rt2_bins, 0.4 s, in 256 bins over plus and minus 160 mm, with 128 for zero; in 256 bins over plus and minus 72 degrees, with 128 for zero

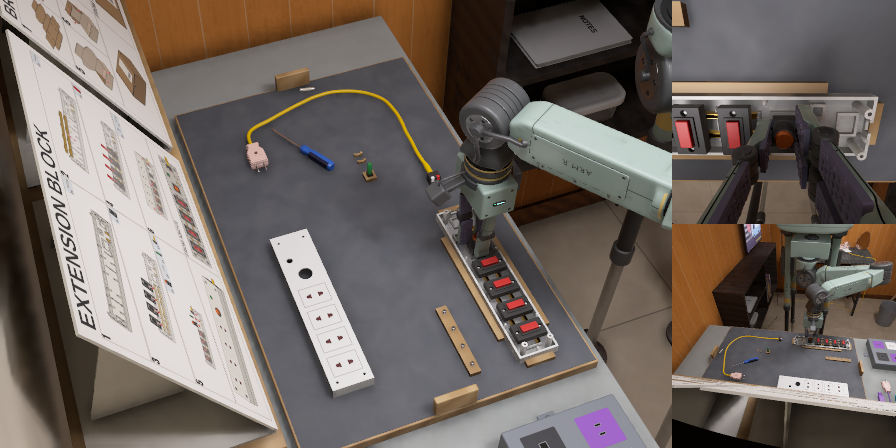R 548 66 50, 0 0 -100, 6 -100 0, 19. Base. Camera 972 861 1124, -17 -63 -76, -96 28 -2

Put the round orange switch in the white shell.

0 128 128 135 128 128 128 183 128 128 128
